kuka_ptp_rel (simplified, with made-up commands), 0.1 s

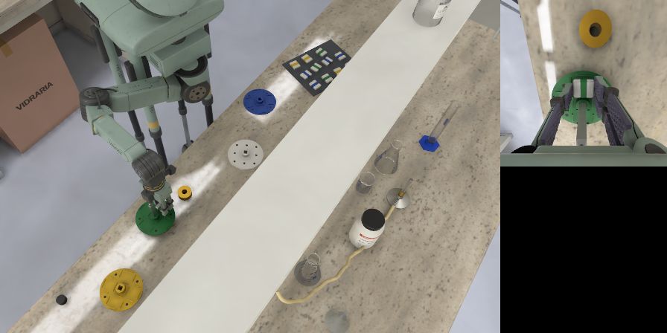R joints 103 105 -75 103 -72 101 -100, 535 -357 949, 0 0 -100, 97 24 0, 35. Torso joints 597. Base. Camera 1176 -557 2219, -38 35 -86, 65 76 2

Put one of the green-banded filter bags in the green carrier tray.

PTP_REL {A1 0.06, A2 -0.16, A3 -0.18, A4 0.14, A5 -0.17, A6 -0.14, A7 0.01}
GRIP(32.5)
